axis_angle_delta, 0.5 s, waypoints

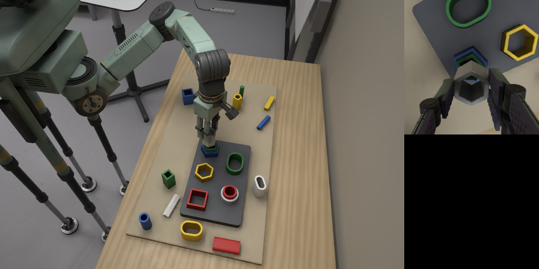R 652 -71 136, 0 0 -100, -48 -88 0, 39. Base. Camera 724 -618 820, -10 61 -79, 98 17 0

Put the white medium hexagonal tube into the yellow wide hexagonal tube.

position: 0.0 -8.8 -1.1; rotation: -0.06 0.02 -1.00 3.6; gripper: 2.9
base: 0.0 0.0 0.0
